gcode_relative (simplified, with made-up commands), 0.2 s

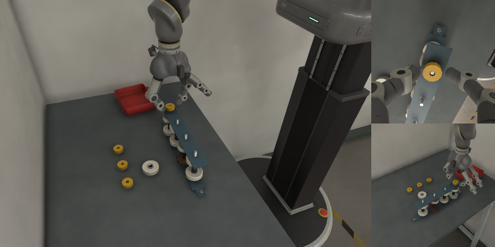R 505 -41 123, 0 1 -100, -97 -24 0, 37, tips 0 -31 176, 30 124 157, 0 29 178, -30 124 157. Base. Camera 725 641 629, -29 -72 -63, -94 35 2

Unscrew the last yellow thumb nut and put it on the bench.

G91 G1 X0.3 Y0.7 Z-0.8 A-0.3 B-0.2 C-23.2 S36.6
